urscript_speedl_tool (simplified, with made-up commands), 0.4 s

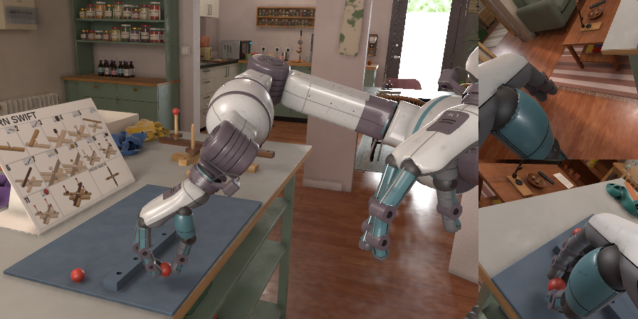R -128 427 729, -1 100 0, -100 -1 -8, 14, tips 22 40 153, 34 74 155, 9 75 155. L 236 242 513, 0 100 0, 90 0 44, 119, tips 21 14 152, 30 -130 154, 6 -130 154. Base. Camera 1331, 1 28 96, 100 -3 0

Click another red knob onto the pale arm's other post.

right: speedl(in_tool([-0.224, -0.011, -0.077, -0.01, 0.00, 0.04]), a=5)
right: rq_move(255)
right: set_thumb([0.001, 0.016, -0.007])
right: set_index([-0.002, -0.008, -0.005])
right: set_middle([-0.001, -0.011, -0.005])
left: speedl(in_tool([0.000, 0.000, 0.000, 0.00, 0.00, 0.00]), a=5)
left: rq_move(0)
left: set_thumb([0.000, 0.000, 0.000])
left: set_index([0.000, 0.000, 0.000])
left: set_middle([0.000, 0.000, 0.000])
set_base([0.000, 0.000, 0.000])
